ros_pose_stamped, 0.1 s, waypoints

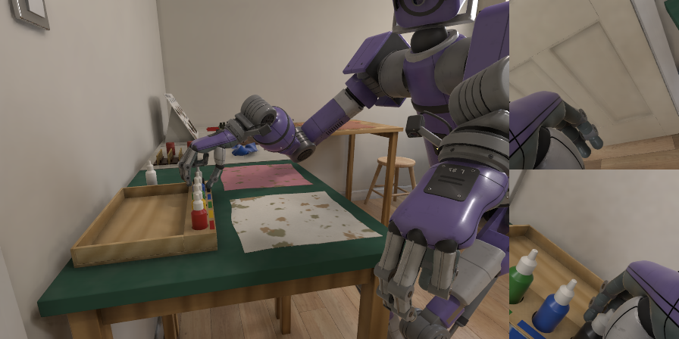R 632 -112 56, 31 3 -95, 95 3 31, 32, tips 15 24 124, 24 71 126, 6 71 125, -10 43 57. L 450 345 52, 0 0 -100, -94 -34 0, 43, tips 15 -18 124, 24 -76 125, 6 -76 125, -10 -41 66. Base. Camera 677 544 259, -26 -93 -26, -96 28 -3
right_pose: {position: {x: 0.6315, y: -0.1120, z: 0.0563}, orientation: {x: 0.686, y: 0.711, z: 0.118, w: 0.101}}
right_gripper: {position: 0.0322}
right_thumb: {thumb_x: 0.0151, thumb_y: 0.0239, thumb_z: 0.1244}
right_index: {index_x: 0.0242, index_y: 0.0710, index_z: 0.1255}
right_middle: {middle_x: 0.0062, middle_y: 0.0711, middle_z: 0.1254}
right_ring: {ring_x: -0.0099, ring_y: 0.0427, ring_z: 0.0569}
left_pose: {position: {x: 0.4505, y: 0.3445, z: 0.0523}, orientation: {x: -0.820, y: 0.573, z: 0.000, w: 0.001}}
left_gripper: {position: 0.0432}
left_thumb: {thumb_x: 0.0149, thumb_y: -0.0180, thumb_z: 0.1245}
left_index: {index_x: 0.0242, index_y: -0.0762, index_z: 0.1255}
left_middle: {middle_x: 0.0059, middle_y: -0.0762, middle_z: 0.1255}
left_ring: {ring_x: -0.0101, ring_y: -0.0405, ring_z: 0.0655}
base: {forward: 0.0000, left: 0.0000, turn_left: 0.000}

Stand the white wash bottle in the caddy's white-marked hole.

right_pose: {position: {x: 0.6315, y: -0.1120, z: 0.0648}, orientation: {x: 0.686, y: 0.711, z: 0.118, w: 0.101}}
right_gripper: {position: 0.0426}
right_thumb: {thumb_x: 0.0151, thumb_y: 0.0178, thumb_z: 0.1244}
right_index: {index_x: 0.0242, index_y: 0.0760, index_z: 0.1255}
right_middle: {middle_x: 0.0062, middle_y: 0.0761, middle_z: 0.1254}
right_ring: {ring_x: -0.0099, ring_y: 0.0409, ring_z: 0.0635}
left_pose: {position: {x: 0.4502, y: 0.3446, z: 0.0525}, orientation: {x: -0.818, y: 0.575, z: 0.000, w: 0.001}}
left_gripper: {position: 0.0429}
left_thumb: {thumb_x: 0.0150, thumb_y: -0.0178, thumb_z: 0.1245}
left_ring: {ring_x: -0.0101, ring_y: -0.0405, ring_z: 0.0652}
base: {forward: 0.0001, left: -0.0001, turn_left: -0.001}
